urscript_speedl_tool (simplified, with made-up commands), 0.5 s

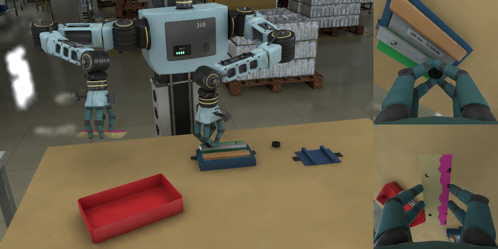R -294 502 1067, -1 97 -25, 23 24 94, 43, tips 18 -30 131, 19 30 131, -19 30 131, -19 -30 131. L 48 572 1105, 1 100 1, -74 1 -67, 0, tips 19 1 129, 19 -8 131, -19 -3 129, -19 5 130. Base. Camera 1412, -2 42 91, 100 5 0

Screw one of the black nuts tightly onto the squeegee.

right: speedl(in_tool([0.000, 0.000, 0.000, 0.00, 0.00, 0.00]), a=5)
right: rq_move(189)
right: set_thumb([0.000, 0.000, 0.000])
right: set_index([0.000, 0.000, 0.000])
right: set_middle([0.000, 0.000, 0.000])
right: set_ring([0.000, 0.000, 0.000])
left: speedl(in_tool([0.000, 0.000, -0.002, 0.01, 0.00, -1.26]), a=5)
left: rq_move(210)
left: set_thumb([0.000, 0.044, 0.009])
left: set_index([0.000, -0.049, 0.014])
left: set_middle([0.000, -0.048, 0.012])
left: set_ring([0.000, 0.049, 0.013])
set_base([0.000, 0.000, 0.000])
